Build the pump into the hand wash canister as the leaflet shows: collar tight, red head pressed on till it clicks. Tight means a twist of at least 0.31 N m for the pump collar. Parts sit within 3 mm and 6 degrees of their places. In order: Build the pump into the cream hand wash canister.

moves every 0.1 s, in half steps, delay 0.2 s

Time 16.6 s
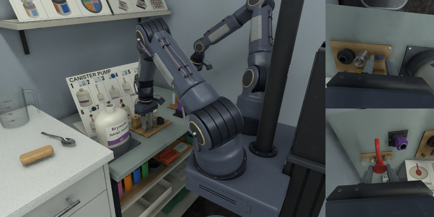C525 R530608559476595521435500424037e599506513 L476640491500600500436500423030e489525437

L501498498
L499498497500500500479
hold
L501498498
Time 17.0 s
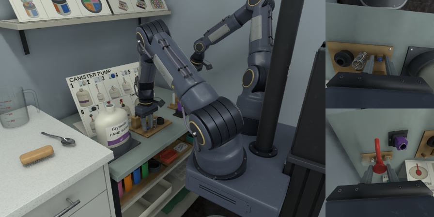C525 R531608559476595521435500424037e599506513 L476641491500600500436499424030e489525438

hold
hold
hold
hold
hold
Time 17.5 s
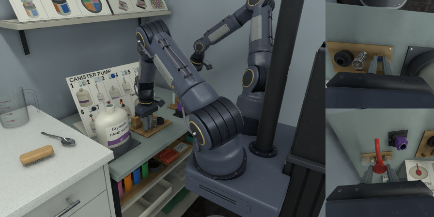C525 R531608559476595521435500424037e599506513 L476641491499600500435499424012e489525438

L501468496
L500434496
L496404494
L491394490e502450449
L485388484
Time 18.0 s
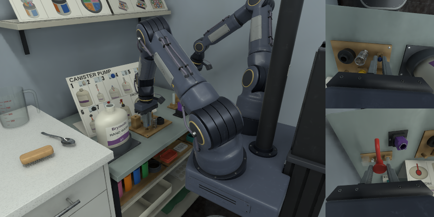C525 R530608559476595521435500424037e599506513 L476632491499600500435500424012e490519433

L479392477
L469394469
L461404460
L447412448
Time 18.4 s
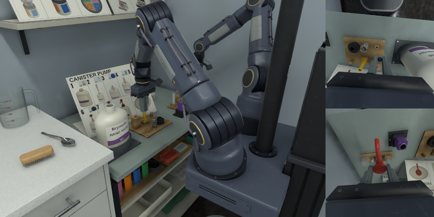C525 R530608559476595521435500424037e599506513 L472610488499600500435500424012e491509422

L439428441
L429446433
L424462427
L418476423
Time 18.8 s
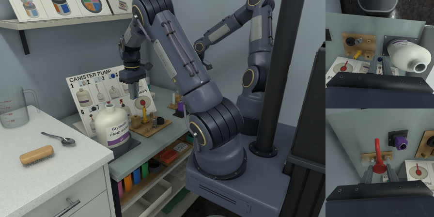C525 R530608559476595521435500424037e599506513 L461593478500600500435500424012e489504410

L421492424
L440516442
L464530465
L485526484
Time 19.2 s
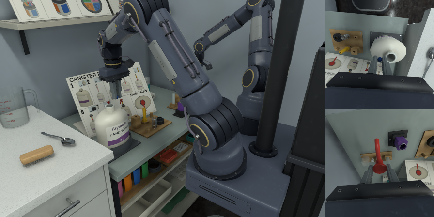C525 R530608559476595521435500424037e599506513 L445590463500600500436500424012e485503401

hold
L501500498502500501500
hold
hold
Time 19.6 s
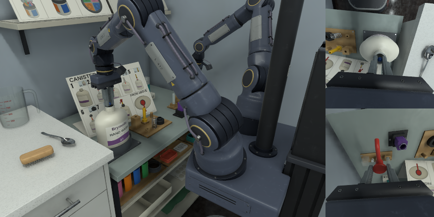C525 R530608559476595521435500424037e599506513 L441594460500600500435499424012e483504401

L501498498500500500510
L501498498500500500509
hold
hold
hold
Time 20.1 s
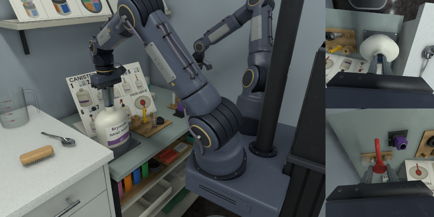C525 R530608559476595521435500424037e599506513 L441594460500600500435500424019e483504401

hold
hold
hold
L514480509500500500503
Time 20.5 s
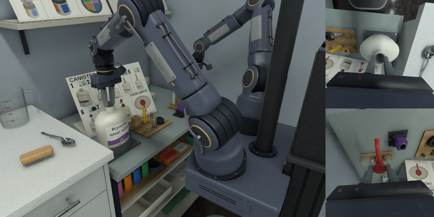C525 R530608559476595521435500424037e599506513 L441594460500600500435500424021e483504401

L530462524500500500507
L553470547
L572492565500500500510
L579510574
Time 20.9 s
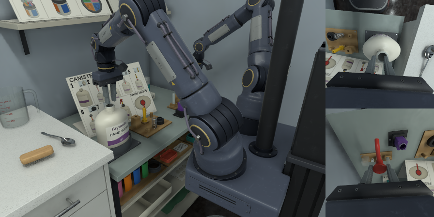C525 R530608559476595521435500424037e599506513 L445589464499600500436500424028e486503403

L579516574500500500504
L578522571
L576530571500500500505
L571540567
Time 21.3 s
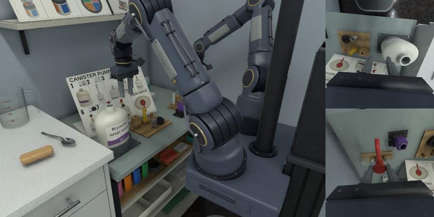C525 R530608559476595521435500424037e599506513 L461592479499600500435499424035e491504413

L570552564
L564564558503500499500
L555578548
L540590536
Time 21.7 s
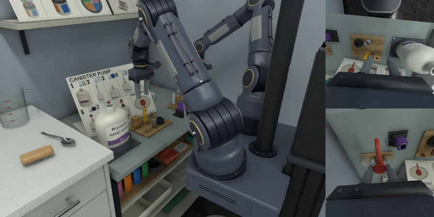C525 R531608559476595521435500424037e599506513 L476601493499600499436499424040e495510426

L527594525
L515586512
L508568503
L501538498
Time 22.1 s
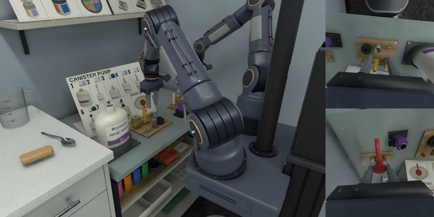C525 R530608559476595521435500424037e599506513 L484620501500600500436500424040e495519436

hold
hold
L501498496
L501502496
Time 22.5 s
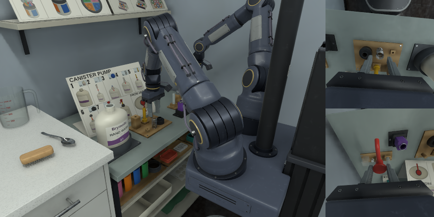C525 R531608559476595521435500424037e599506513 L484627501500600500436500424040e495521438

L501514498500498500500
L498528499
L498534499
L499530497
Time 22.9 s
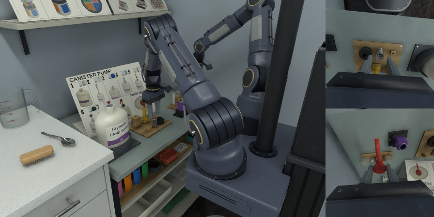C525 R531608559476595521435500424037e599506513 L484630501500600500436500423040e495523440

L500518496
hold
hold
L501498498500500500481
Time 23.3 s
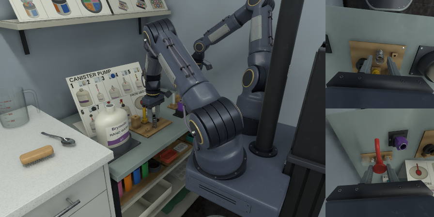C525 R531608559476595521435500424037e599506513 L484634501500600500436500423040e494525441

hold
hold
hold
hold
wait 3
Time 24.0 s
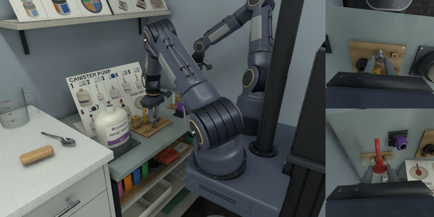C525 R531608559476595521435500424037e599506513 L484634501500600500436500423025e494525441

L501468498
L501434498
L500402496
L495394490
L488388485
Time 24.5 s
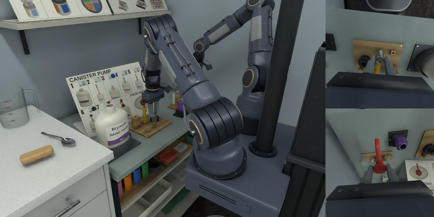C525 R531608559476595521435500424037e599506513 L484623501500600500436500423025e495519437

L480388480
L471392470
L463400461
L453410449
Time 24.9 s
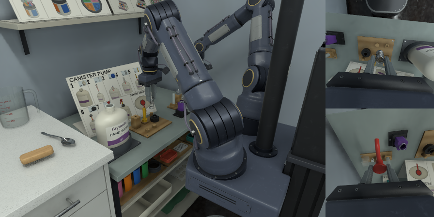C525 R531608559476595521435500424037e599506513 L480601497500600500436500423025e496510427

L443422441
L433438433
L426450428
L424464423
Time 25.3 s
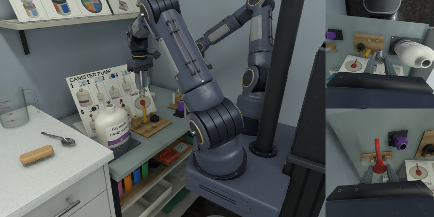C525 R531608559476595521435500424037e599506513 L468584486500600500436500423025e494503415

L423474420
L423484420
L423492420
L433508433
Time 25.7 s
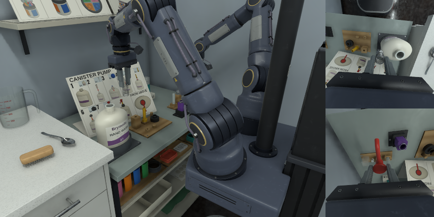C525 R530608559476595521435500424037e599506513 L452579471500600500436500423025e490501404

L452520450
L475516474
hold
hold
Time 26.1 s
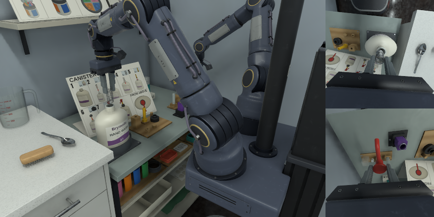C525 R530608559476595521435500424037e599506513 L442581460500600500436500423025e487502399

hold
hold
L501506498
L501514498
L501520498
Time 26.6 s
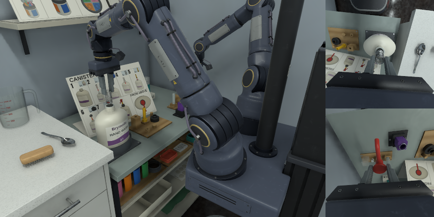C525 R530608559476595521435500424037e599506513 L442581460500600500436500423025e487502399

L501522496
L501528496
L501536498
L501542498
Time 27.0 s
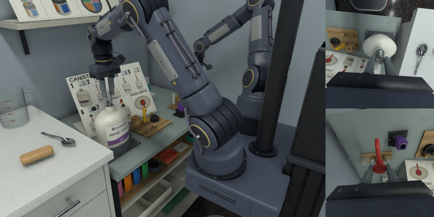C525 R530608559476595521435500424037e599506513 L442586460500600500436500423025e486502400

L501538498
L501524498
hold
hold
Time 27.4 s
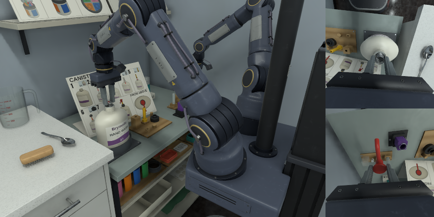C525 R530608559476595521435500424037e599506513 L442594460500600500436500423025e484504402

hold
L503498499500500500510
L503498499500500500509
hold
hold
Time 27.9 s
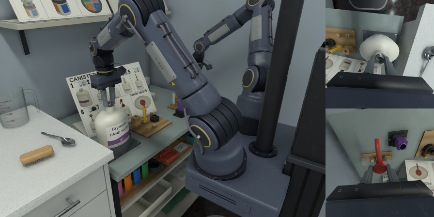C525 R530608559476595521435500424037e599506513 L442594460500600500436500423025e484504402

hold
hold
hold
hold
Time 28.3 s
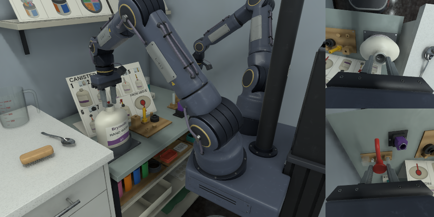C525 R530608559476595521435500424037e599506513 L442594460500600500436500423034e484504402

L507480511
L518462528
L532468557
L544490578
L550506591
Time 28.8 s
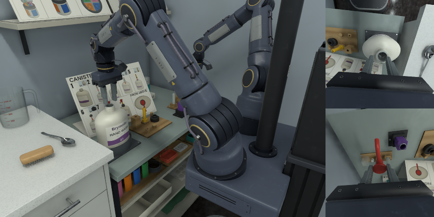C525 R530608559476595521435500424037e599506513 L444590464500600500436500423034e486504404

L552510591
L552514591
L551518587
L549526586
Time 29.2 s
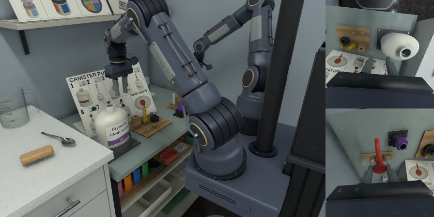C525 R530608559476595521435500424037e599506513 L454591483500600499436499423034e488509418

L549534586502500501497
L546544583
L543556575
L534570559
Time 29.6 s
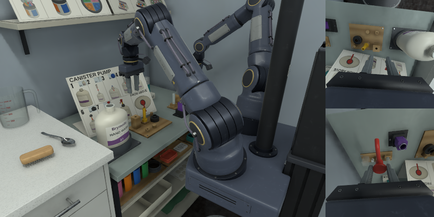C525 R531608559476595521435500424037e599506513 L464597501500600499436500423034e491518433

L526582546
L514576524
L507562509
L500536500
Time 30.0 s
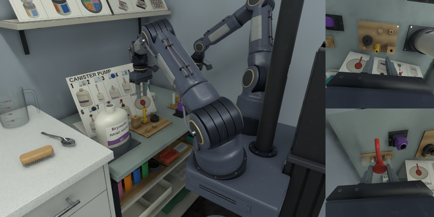C525 R531608559476595521435500424037e599506513 L471612513500600499436499423031e493529443

hold
hold
hold
hold
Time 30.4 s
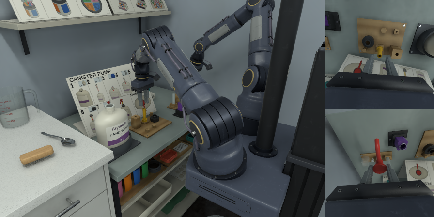C525 R531608559476595521435500424037e599506513 L471619514500600500436500423031e493531444

L501520498
L501542498
L500554496
L500544496
L501526498
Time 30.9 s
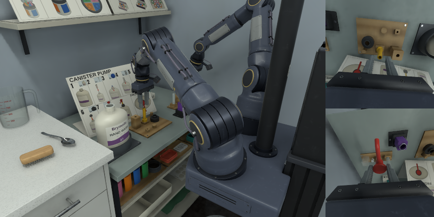C525 R531608559476595521435500424037e599506513 L471624514500600500436500423031e492534446

hold
hold
L501496498501502498480
hold
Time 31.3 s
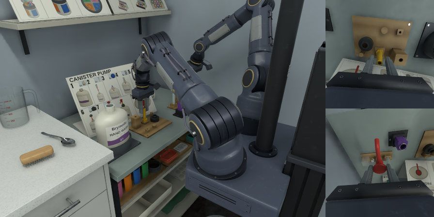C525 R531608559476595521435500424037e599506513 L471629514500600500436500423031e492536447

hold
hold
hold
hold
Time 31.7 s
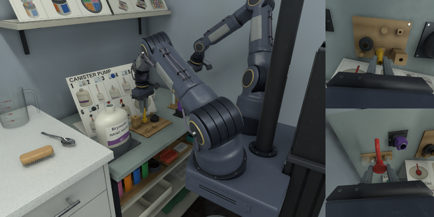C525 R531608559476595521435500424037e599506513 L471629514501600500436500423015e491536446

L501498496502500501496
hold
hold
hold
L499468497
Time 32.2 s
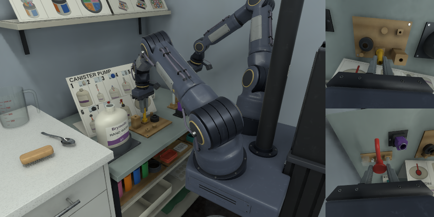C525 R531608559476595521435500424037e599506513 L471629514500600501436501423015e491535446

L499434497
L498404493
L497392486
L491386478
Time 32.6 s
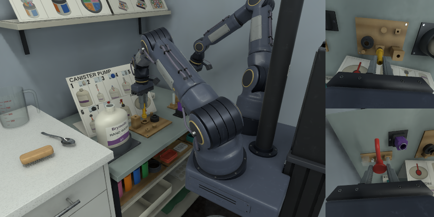C525 R531608559476595521435500424037e599506513 L471618514500600501436501423015e492530443

L486392469
L478394456
L473404445e489456449
L465414432
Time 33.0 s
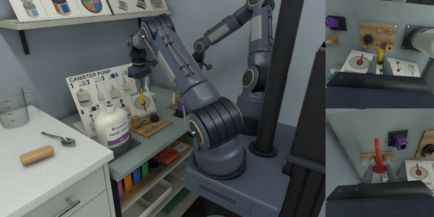C525 R531608559476595521435500424037e599506513 L468595508500600501436501423015e493519435

L461426422
L454436411
L450450405
L450466403
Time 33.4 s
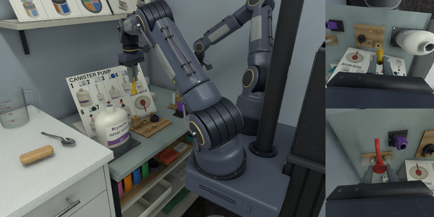C525 R530608559476595521435500424037e599506513 L459580493500600501436501423015e490509421

L449476400
L448484398
L447492400
L454508415497498501500
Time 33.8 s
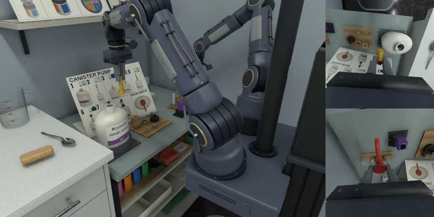C525 R531608559476595521435500424037e599506513 L449574474500600501436501424015e488503406

L468518437
L483516464
hold
hold
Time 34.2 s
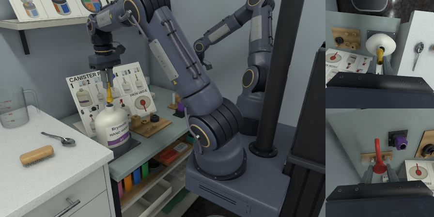C525 R530608559476595521435500424037e599506513 L442577460500600500436500423015e487501398

hold
L503508499
L503518499
L501522498
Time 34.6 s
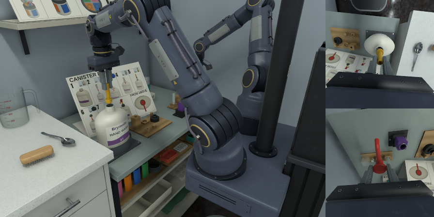C525 R530608559476595521435500424037e599506513 L442577460500600500436500423015e487501398

L501524498
L501526498
L501526498
L501516498
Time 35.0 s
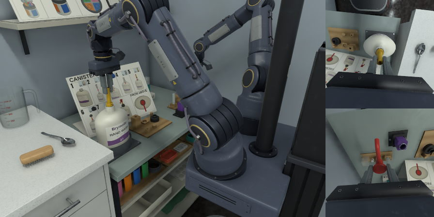C525 R530608559476595521435500424037e599506513 L442583460500600500436500423015e486502399

hold
hold
hold
L501498498500500500510
L501498498500500500509
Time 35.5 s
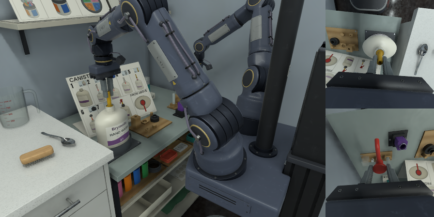C525 R530608559476595521435500424037e599506513 L442585460500600500436500423015e486502400

hold
hold
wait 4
L501472498502498501500
L504446501502494501506
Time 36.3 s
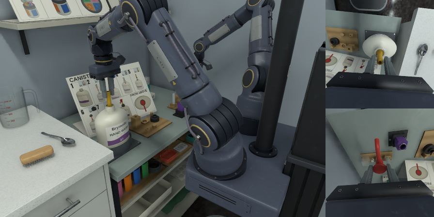C525 R530608559476595521435500424037e599506513 L442585461500600500436500423024e486502400

L514438514500482500500
L527454531500468500511
L542478554500462500500
L553494571500460500509
